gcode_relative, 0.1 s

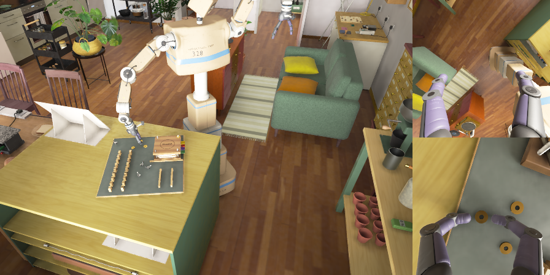R 183 -560 11, 5 30 -95, 99 -13 1, 34, tips 0 -26 130, 0 25 131. L 339 423 615, 0 0 -100, 0 -100 0, 126, tips 0 75 146, 0 -74 147. Base. Camera 1720 -840 1241, -69 35 -63, 46 89 -1

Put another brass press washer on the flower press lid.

T1 G91 G1 X0.0 Y0.0 Z0.0 A0.0 B0.0 C0.0 S34.8
T2 G91 G1 X-0.3 Y0.4 Z0.0
